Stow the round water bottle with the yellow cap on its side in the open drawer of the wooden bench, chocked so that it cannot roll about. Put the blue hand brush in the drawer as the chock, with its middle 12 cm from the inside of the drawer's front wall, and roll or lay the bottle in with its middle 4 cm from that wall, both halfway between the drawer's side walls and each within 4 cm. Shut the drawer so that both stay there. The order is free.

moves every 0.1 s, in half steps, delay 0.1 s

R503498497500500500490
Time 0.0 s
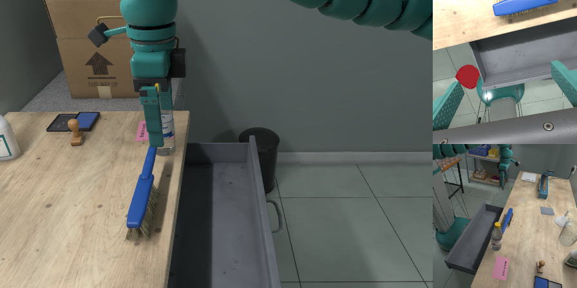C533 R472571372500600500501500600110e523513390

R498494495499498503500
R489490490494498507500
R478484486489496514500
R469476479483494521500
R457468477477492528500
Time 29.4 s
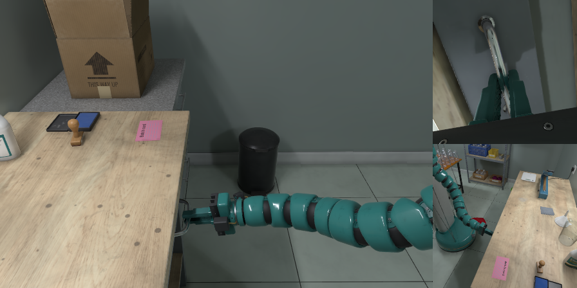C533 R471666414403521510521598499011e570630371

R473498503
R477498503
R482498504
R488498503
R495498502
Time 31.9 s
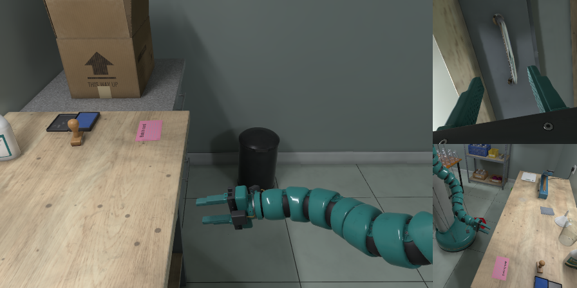C533 R486658412403521510521598500056e575627360

R533480496
R518490496
hold
R501498497500500500500
hold
hold
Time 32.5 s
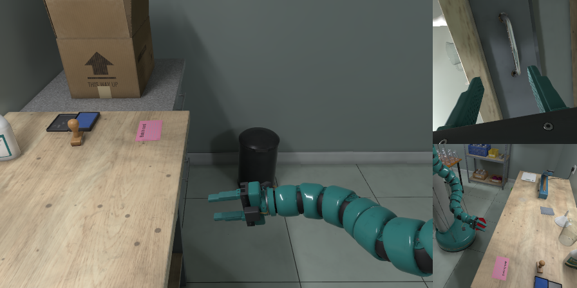C533 R490656412403521509521598500056e577626358

R502496499
hold
R502498499
hold
hold
hold
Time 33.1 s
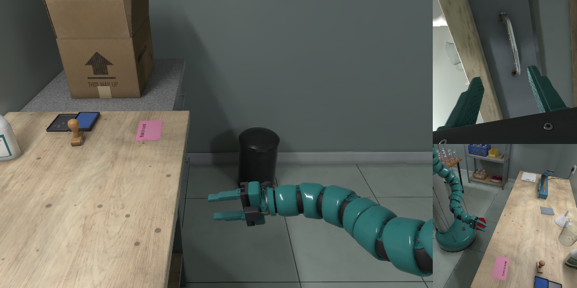C533 R490656412403521509521598500056e577626358

hold
hold
hold
hold
hold
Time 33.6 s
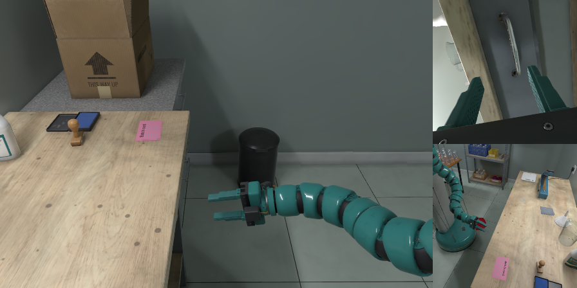C533 R491655412403521509521598500056e577626358

done
